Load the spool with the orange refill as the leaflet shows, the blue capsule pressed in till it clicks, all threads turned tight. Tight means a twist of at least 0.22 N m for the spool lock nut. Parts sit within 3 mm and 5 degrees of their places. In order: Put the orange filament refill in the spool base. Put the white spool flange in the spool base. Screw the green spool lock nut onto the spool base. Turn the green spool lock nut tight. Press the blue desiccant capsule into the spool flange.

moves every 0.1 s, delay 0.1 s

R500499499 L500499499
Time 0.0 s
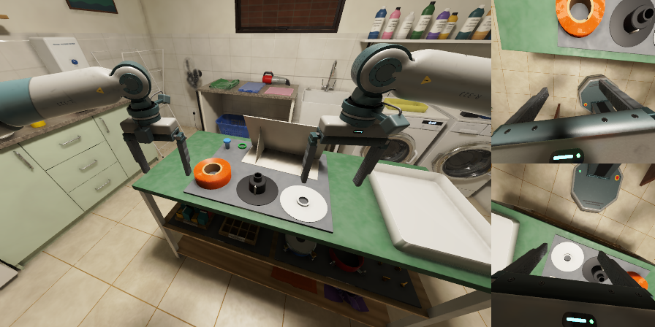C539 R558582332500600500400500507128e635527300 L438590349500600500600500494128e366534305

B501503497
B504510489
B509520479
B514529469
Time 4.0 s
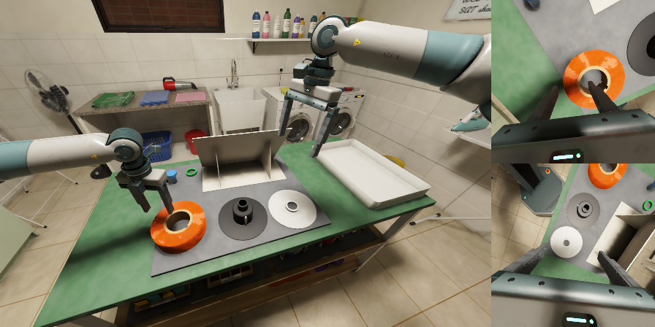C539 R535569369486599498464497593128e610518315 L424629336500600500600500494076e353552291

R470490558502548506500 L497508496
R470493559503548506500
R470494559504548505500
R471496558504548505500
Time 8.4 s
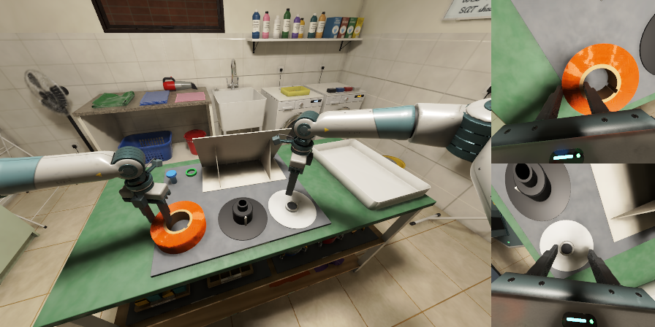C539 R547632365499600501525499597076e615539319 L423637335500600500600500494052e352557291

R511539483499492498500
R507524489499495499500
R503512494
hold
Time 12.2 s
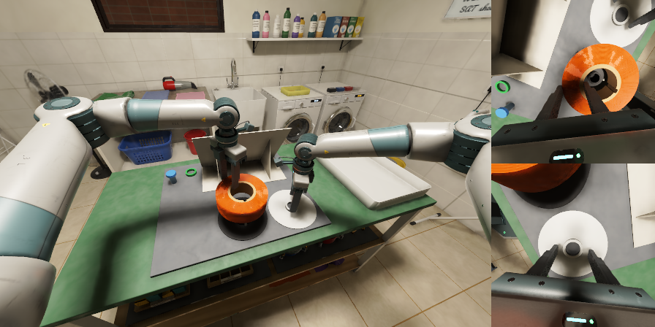C539 R549641361500600500520500598076e617544318 L485613360498600501572502431052e405542333

hold
L500496498
hold
L500496498498500498500
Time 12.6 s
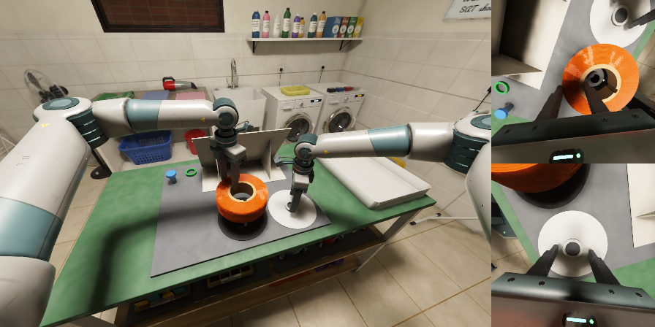C539 R549641361500600500520500598076e617544318 L485614361499600501572501431052e405542333

L501496498
hold
hold
hold
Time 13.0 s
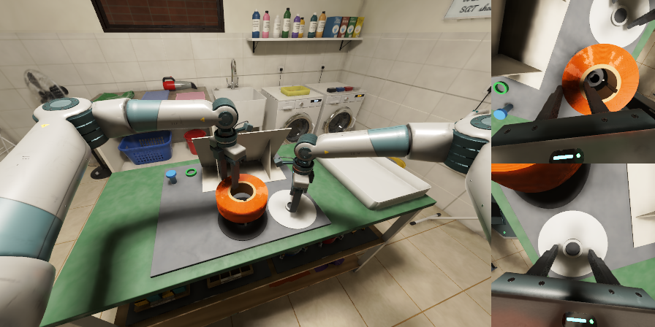C539 R549641361500600500520500598076e617544318 L485614360500600500572500431052e405542333

hold
L500496497
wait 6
L500498497
L500501497
L501507497498500497500
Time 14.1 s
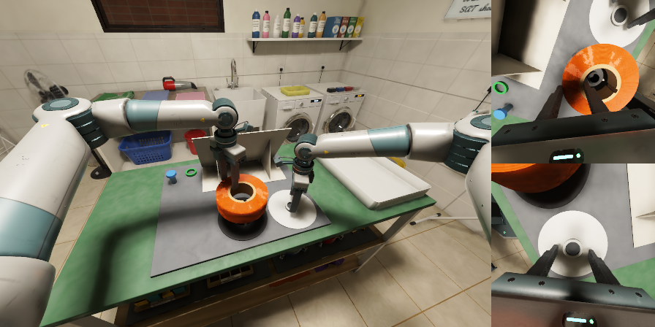C539 R549641361500600500520500598076e617544318 L485614360500600500572500431052e404543333

L501512497
L501515497
L501516497
L501516497
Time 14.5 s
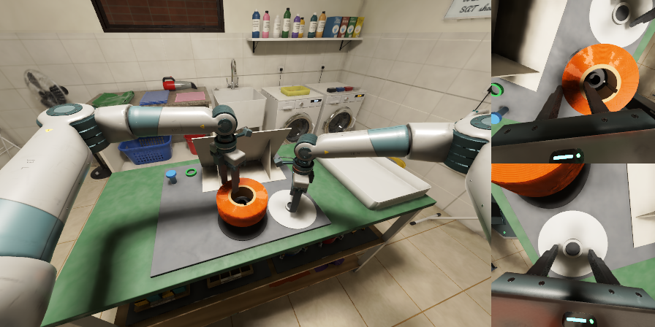C539 R549641361500600500520500598076e617544318 L485620360501600500572499431052e404547333

L501516497
L500516498
L500517498
L500518498
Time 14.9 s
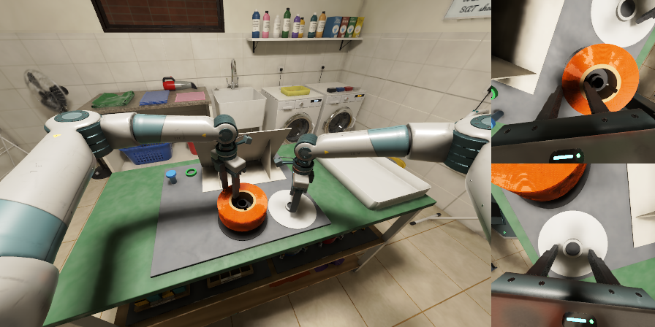C539 R549641361500600500520500598076e617544318 L485628360501600500572499431052e404551334

L501517498
L501513498
L500508498
L500502498
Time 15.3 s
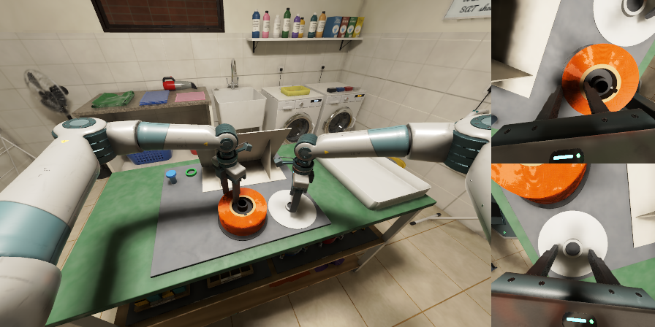C539 R549641361500600500520500598076e617544318 L485634360501600500572499431052e404555334

hold
hold
hold
L501499498500500500510
L501499498500500500507
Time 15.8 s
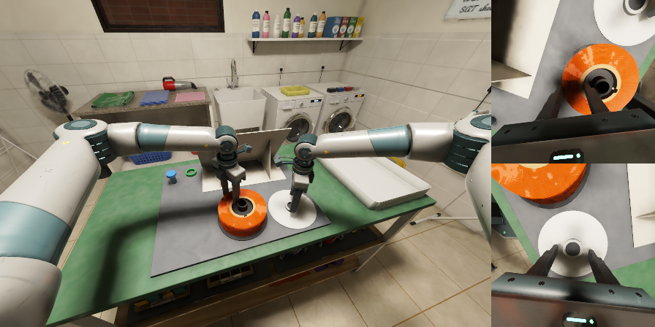C539 R549641361500600500520500598076e617544318 L485634360501600500572499431052e404555334

hold
R500499499
hold
R500502499 L499499499
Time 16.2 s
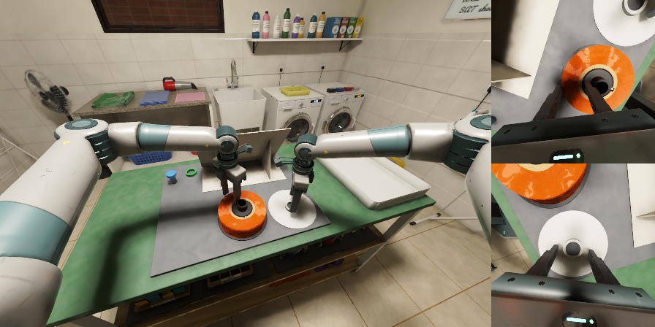C539 R549641361500600500520500598076e617544318 L486634360501600500572499431059e405555334

R501506498 L499496499
R501513498 L496490499501498500500
R502517498 L491484500501494500503e494488497
R501516498 L478479502500487500500
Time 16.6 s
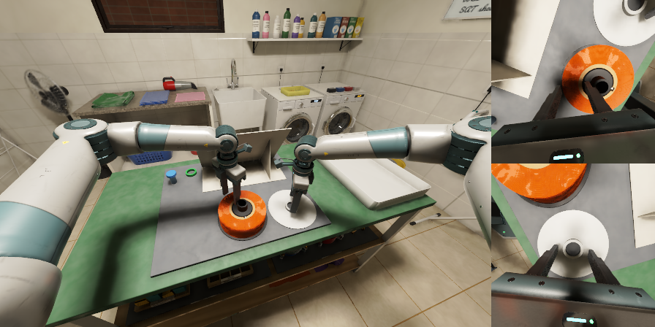C539 R549644361500600500520500598076e617547319 L485632360501600500573499432059e403553334

R500511498500499500460 L464477504500478500504
R499505499501499500460 L447479506500467500500
R499501499501500500460 L433481507500459500504
R499501499500500500490 L424485508500453500500
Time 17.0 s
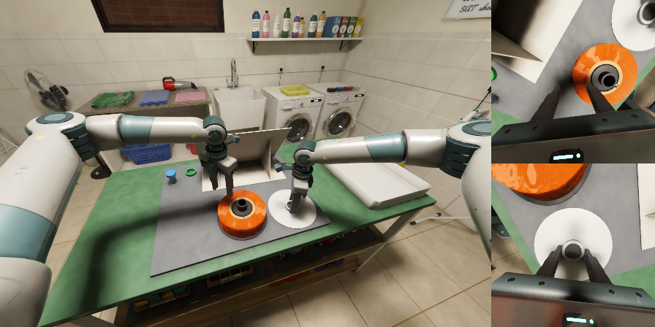C539 R549647361500600500519500598055e617548319 L469624362501600501592499461069e390549327

R500501499500500500490 L420487509499450500503e446495465
R500501499500500500490 L419488509499449501500e450496464
L420488510499449501503e455496464
L427489513499449501500e464499469
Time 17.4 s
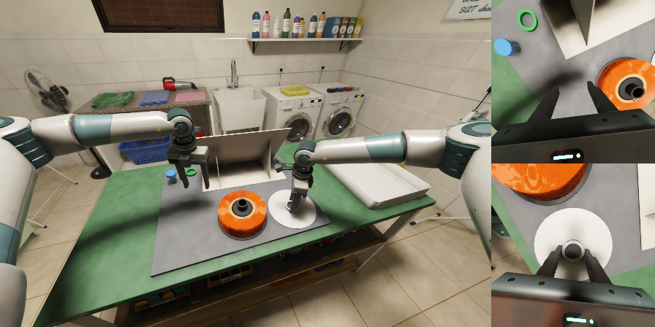C539 R550647361500600500519500598055e617548319 L442621365501600500598499519075e373548314

L436490518500449501500e475499477
L453492527500449501500e491498491
R500501499 L469493535500449501500e506496505
L486494544500449500500
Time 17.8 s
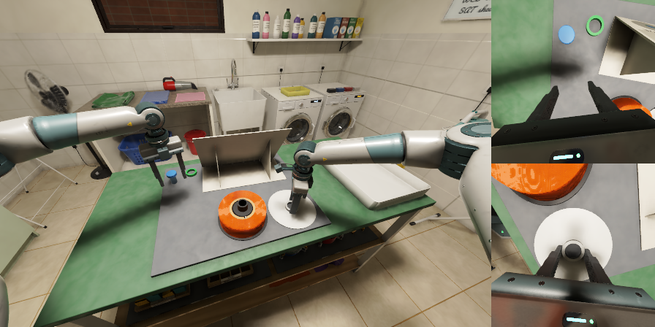C539 R550647361500600500519500598055e617548319 L424618373500600500570500572075e367547309

L497495549500449500500
L503500552500450501500
L506505554501452501500
L510516555501458501500
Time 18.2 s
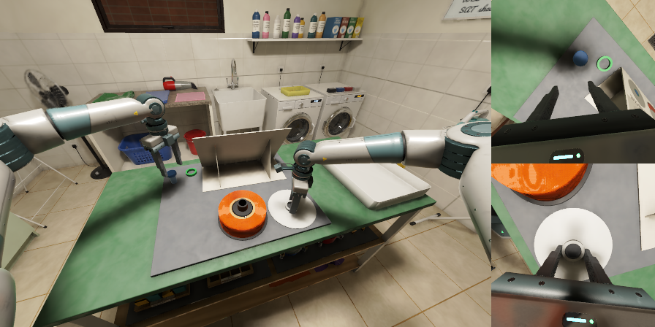C539 R550647361500600500519500598055e617548319 L422617390501600499518501598075e377547318

L512528554501464501500
L513540550501472501500
L513547544501479501500
L510545532502486500500
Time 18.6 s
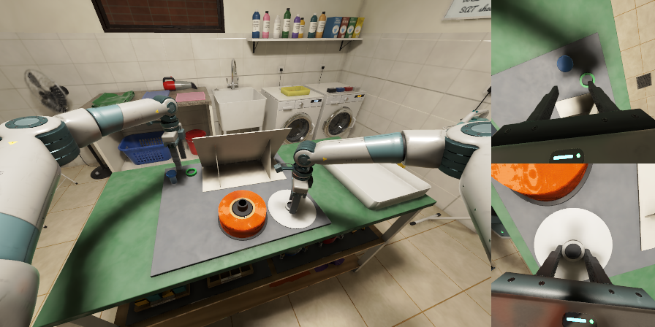C539 R549647361500600500519500598055e617548319 L425629408500600498481502598075e394553329

L508537521502492500500
L504524510
L503513504
hold
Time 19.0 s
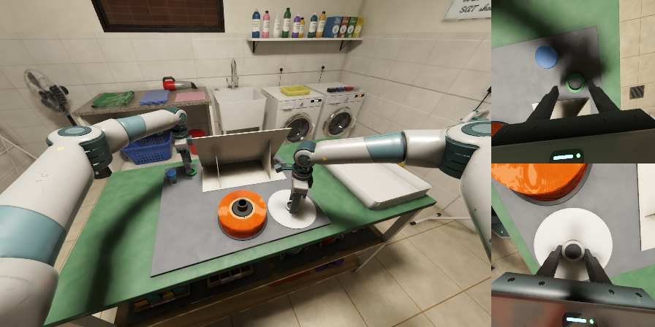C539 R549647361500600500519500598055e617548319 L427639413500600499473501596075e400560333

L501502499
hold
hold
hold
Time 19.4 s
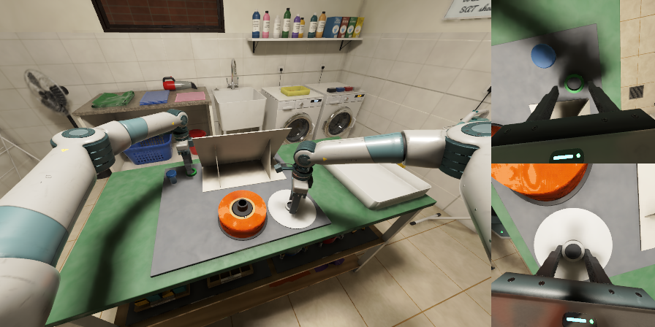C539 R549647361500600500519500598055e617548319 L427640413500600500474500596075e400560333

hold
R501497499
R501490498
R500480499
R498465499
R496452498
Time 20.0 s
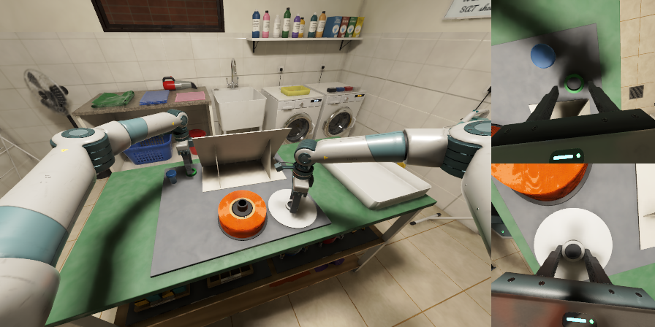C539 R549643361500600500519501598055e617545318 L427640413500600500474500596075e400560332

R490442496e495467497
R481437495
R467442492
R454452488500500499500
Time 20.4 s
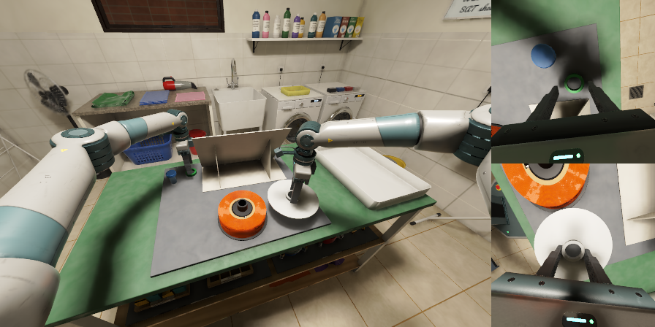C539 R545625360500600500519500598055e615534317 L427640413500600500474500596075e400560332

R441469486
R433484484e448487521
R429500484e443496523
R429511483e443503522
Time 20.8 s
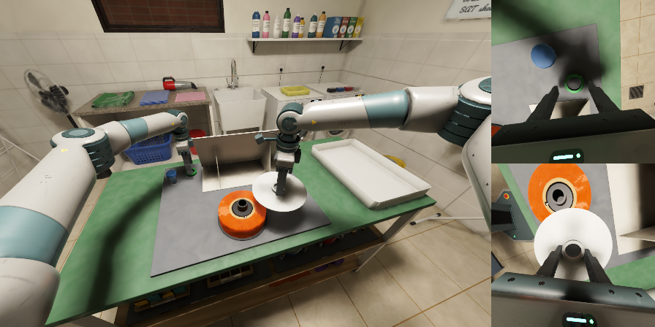C539 R526615355501600500519500598055e599528323 L427640413500600500474500596075e400560332

R435518484e445510520
R443519486e451514517
R457516489e462512512
R470511492
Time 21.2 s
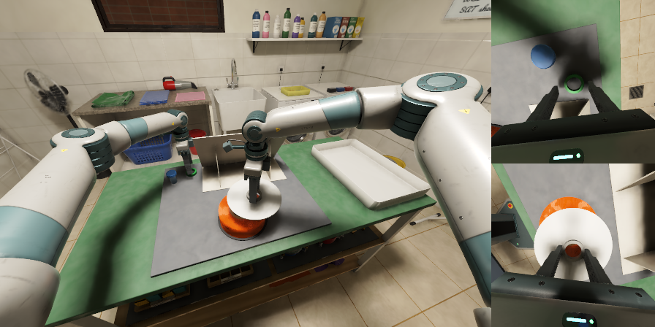C539 R504621350501600500519500598055e581531329 L427640413500600500474500596075e401560332

R484506495
R493502497
hold
hold
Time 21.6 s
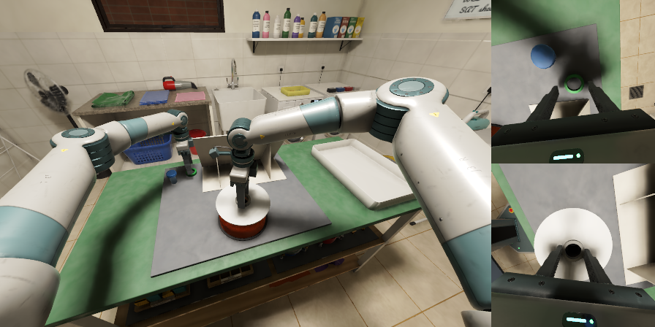C539 R498623349501600500519500598055e577532330 L427640413500600500474500596075e401560332

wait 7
R502500499
R502501498
R501503498
R501506498
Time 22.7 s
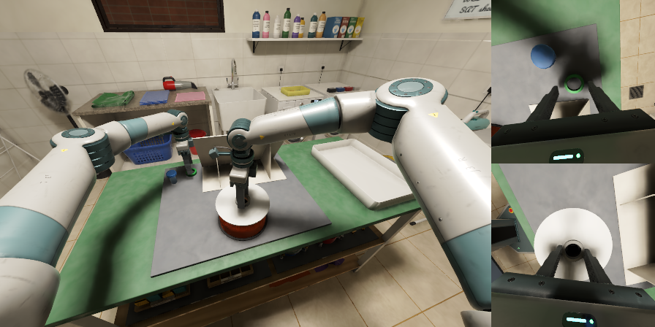C539 R498624349501600500519500598055e578532330 L427640413500600500474500596075e401560332

R501509499
R501512499
R501515499
R501516498
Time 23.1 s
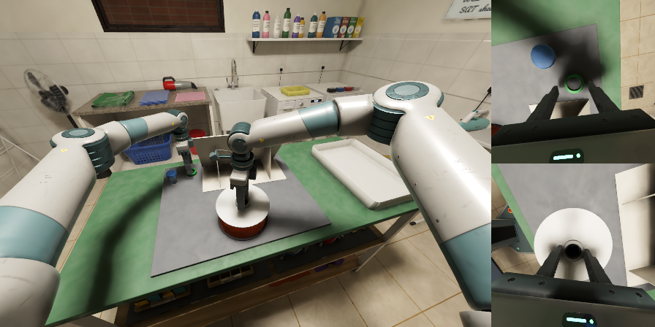C539 R498628349500600500519500598055e577535330 L427640413500600500474500596075e401560332

R501513499
R501508499
R501504499
hold
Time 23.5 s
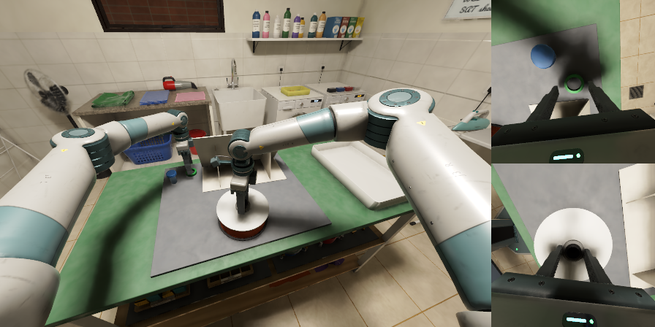C539 R498632349500600500519500598055e577537331 L427640413500600500474500596075e401560332

hold
hold
R501499499500500500515
hold
hold
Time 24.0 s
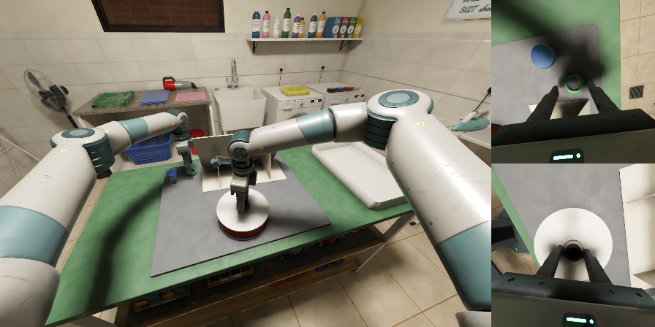C539 R498632349500600500519500598070e577537331 L427640413500600500474500596075e401560332

hold
hold
R501498498 L501501499500498500500
R502495499 L500504499500496500500
R506488500 L500509500500494500500
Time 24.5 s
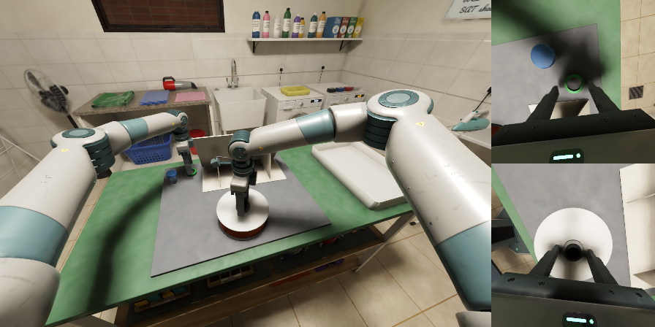C539 R498632349501600500519500598070e577537331 L427641413500600500472500596075e401560333

R513482503 L500513500500493500500
R529477507 L500515500
R547475512 L501514499500497501500
R565477518e555490483 L501511499
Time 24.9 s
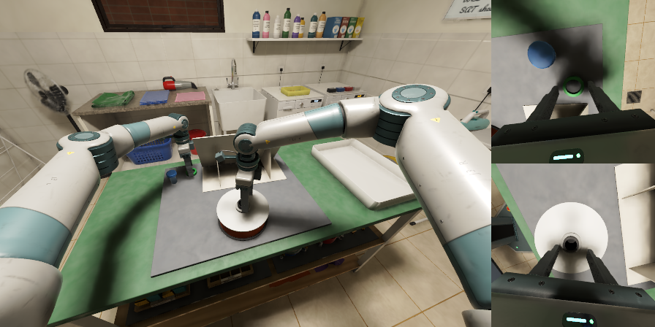C539 R507625351500600500519500598070e585534329 L427646414500600500466501594075e403563333

R577481521e561493479 L502507499501499500460
R584485523500500500500e562497476 L501503499501499500460
R586486524e560501474 L500501498500500500460
R585487524e555503473 L500499498500500500490
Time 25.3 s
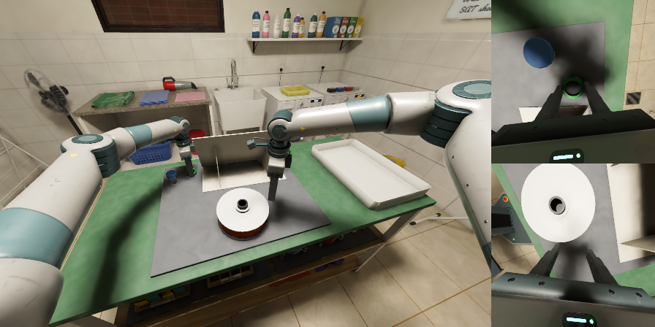C539 R533620360500600500519500598070e606532321 L427648414500600500465500594055e402565333

R582487523e548504474 L500499498500500500490
R571489519e537504478 L500499498500500500490
R556491515e527503483
R536494509
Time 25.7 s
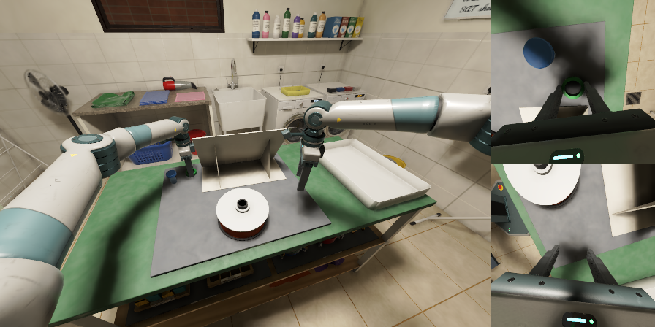C539 R557616368500600500519500598070e621532313 L427648414500600500465500594055e402564333

R520496505
hold
hold
hold
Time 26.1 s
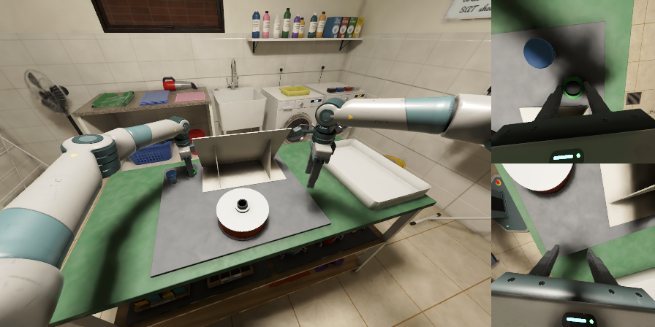C539 R562615369500600500519500598070e624532311 L427648414500600500465500594055e402565333

hold
R500499499
hold
R499499499 L500500499
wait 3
L500498499
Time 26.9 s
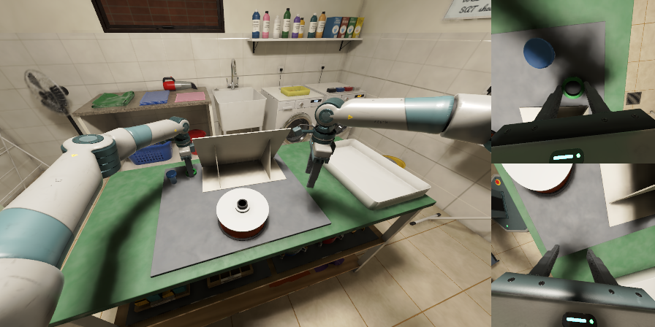C539 R562615369500600500519500598070e623532312 L427648414500600500465500594055e402565333

L500495499
L500486497
L500475493
L499462483500498500500
L498453472500496500500e471469486
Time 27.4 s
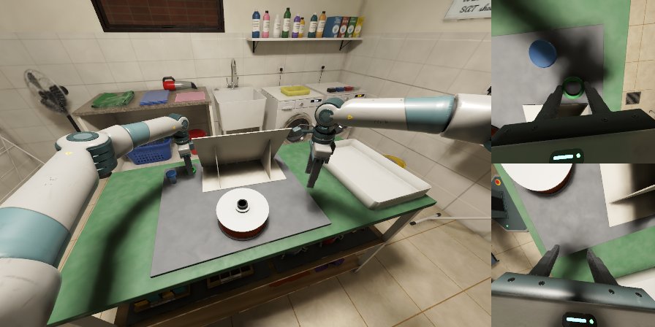C539 R562615369500600500519500598070e623532311 L427640411500600500464500593055e399561332

L498450458500492500500
L499452447499488500500
L504460443499480499500
L508469444499472499500
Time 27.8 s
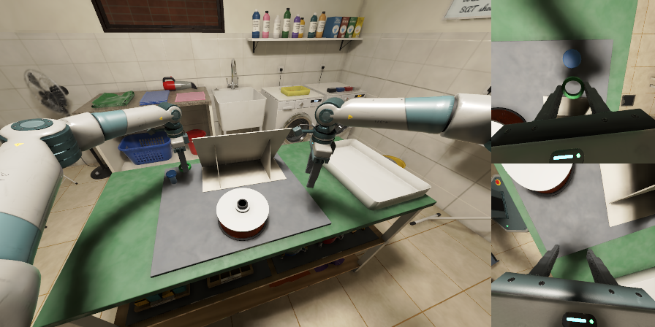C539 R562615369500600500519500598070e623532312 L427626397500600501453499588055e384549323

L515479449499462499500
L521486455499456500500
L528491459499451500500
L535494462499449500500e503492501
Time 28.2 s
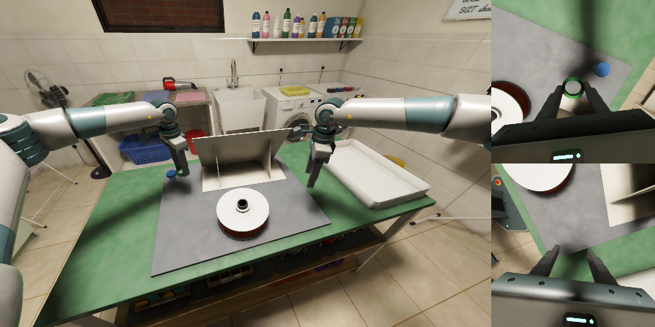C539 R562615369500600500519500598070e623532312 L435620380500600501413499550055e377545318

L543496464499449499500e512489507
L551498466499449499500e519490512
L558499467499449499500
L562500467499450500500
